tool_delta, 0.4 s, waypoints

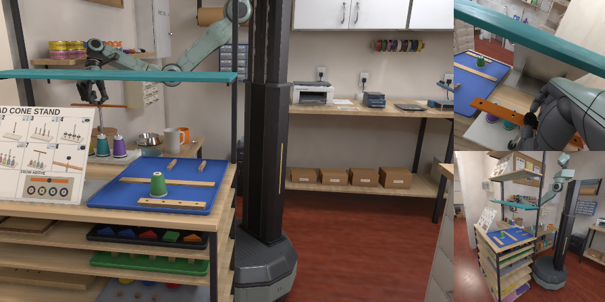R -526 251 1408, 25 97 -7, -25 0 -97, 17, tips 22 31 128, 23 82 131, 8 52 90, -14 48 80. Base. Camera 1327, 0 31 95, 100 0 0

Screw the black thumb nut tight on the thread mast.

R501500496499500501503t500497500i500502499m500500500r500500500 B500500500
